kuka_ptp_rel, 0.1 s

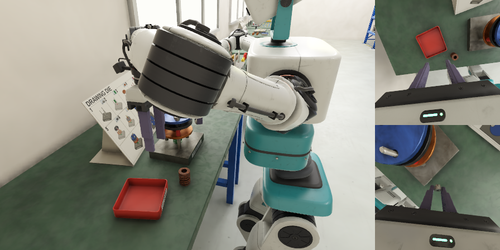R joints 102 59 -109 126 -85 71 -149, 360 -195 912, -1 16 -99, 54 -83 -14, 25. L joints 136 55 -118 120 117 -88 54, 365 239 1066, 0 0 -100, -6 -100 0, 54. Torso joints 369. Base. Camera 112 724 1394, 28 -84 -47, -96 -29 -5

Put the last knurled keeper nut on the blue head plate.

R: PTP_REL {A1 -0.50, A2 0.49, A3 0.24, A4 -2.33, A5 3.14, A6 0.93, A7 0.50}
R: GRIP(0.0)
